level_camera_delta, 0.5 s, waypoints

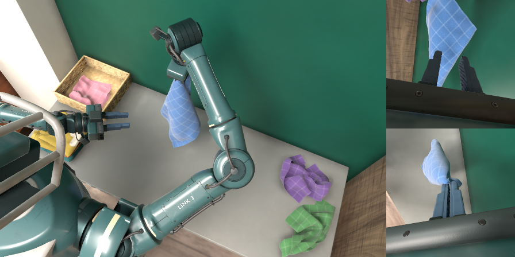R 7 698 557, 1 96 27, 38 -25 89, 2. L -184 920 532, 96 20 21, -22 0 98, 30. Base. Camera 1911, 4 88 48, 100 -5 0

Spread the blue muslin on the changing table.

R500500500500500500498 L500500500 B500500500
